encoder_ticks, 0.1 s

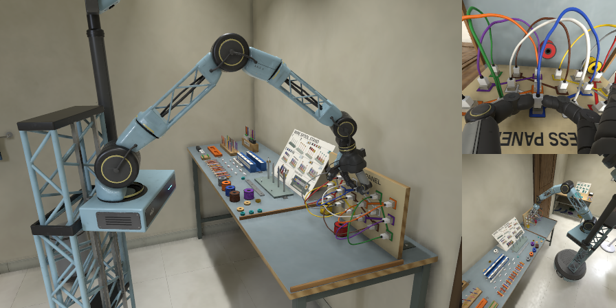R joints -18 44 -5 85 16 34 -112, 877 244 197, 28 17 -95, -43 90 3, 11, tips 0 -20 156, 30 126 155, 0 14 160, -30 127 155. Torso joints 566. Base. Camera 555 -997 719, -12 95 -29, 99 11 -4
1839,2552,1988,3010,2228,2435,777,11,0,-20,156,30,126,155,0,14,160,-30,127,155,566,0,0,2048

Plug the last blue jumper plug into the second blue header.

1839,2559,1988,2999,2227,2438,779,0,0,-11,152,30,126,156,0,-4,149,-30,127,155,566,0,0,2048
